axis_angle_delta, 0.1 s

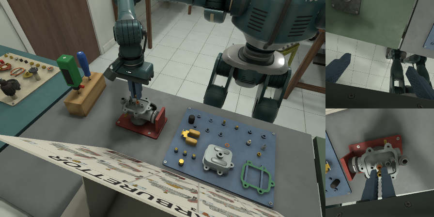R 461 -366 132, 0 0 -100, 1 -100 0, 8. L 331 366 308, 0 0 -100, 0 -100 0, 110. Base. Camera 861 -113 563, -63 -25 -73, -37 93 0

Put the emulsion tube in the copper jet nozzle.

right position: 0.0 0.1 -0.4; rotation: -0.04 0.01 -1.00 0.4; gripper: 0.0
left position: 0.0 0.0 0.0
base: 0.0 0.0 0.0
